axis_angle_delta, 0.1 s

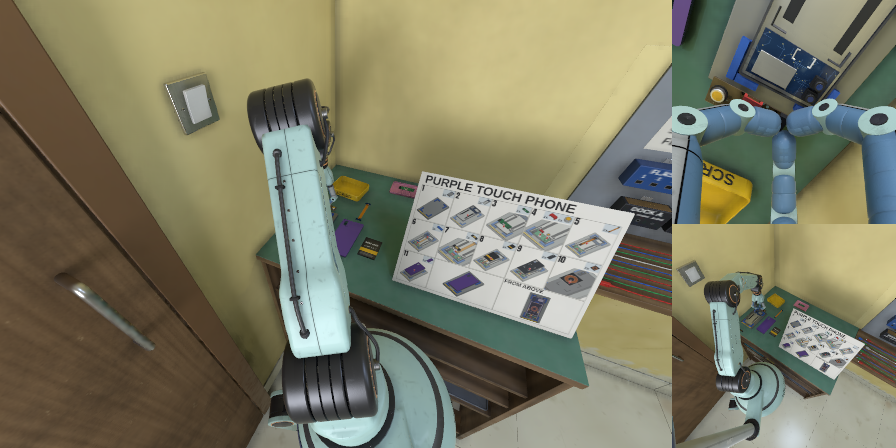R -61 -576 44, 0 1 -100, 84 -54 0, 6, tips 0 -11 133, 10 5 133, -9 5 133. Base. Head -97 43. Camera -26 128 599, -9 -73 -68, -99 13 0

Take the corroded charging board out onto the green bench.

position: -2.8 -3.3 -0.8; rotation: -0.93 0.37 -0.03 0.5; gripper: 0.0; thumb: 0.0 0.3 -0.2; index: -0.5 -0.3 -0.4; middle: 0.5 -0.3 -0.4
base: 0.0 0.0 0.0
